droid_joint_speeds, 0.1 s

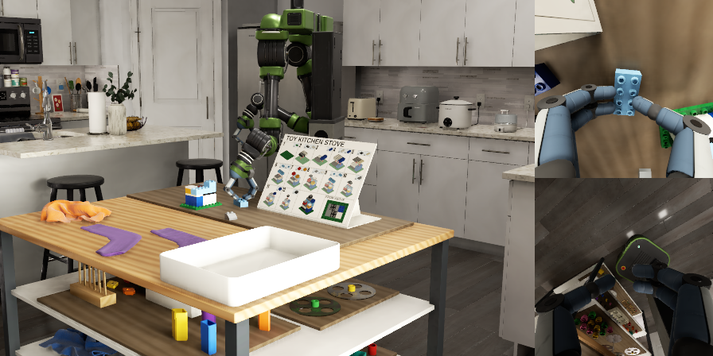R joints 0 -23 141 23 -85 147, 345 -175 995, 0 0 -100, -79 -62 0, 21, tips 0 -19 129, 12 18 131, -12 18 131. L joints 101 8 95 33 -80 125, 54 694 902, 1 0 -100, 72 70 1, 19, tips 0 19 129, 12 -18 131, -12 -18 131. Torso joints 710. Base. Camera -762 2923 1410, 30 -94 -18, -95 -30 0

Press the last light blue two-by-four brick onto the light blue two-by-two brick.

[0.00, 0.00, 0.00, 0.00, 0.00, 0.00, 0.84, 0.000, 0.000, 0.000, 0.000, 0.000, 0.000, 0.000, 0.000, 0.000, 0.00, 0.00, 0.00, 0.00, 0.00, 0.00, 0.92, 0.000, 0.000, 0.000, 0.000, 0.000, 0.000, 0.000, 0.000, 0.000, 0.000, 0.000, 0.000, 0.00]
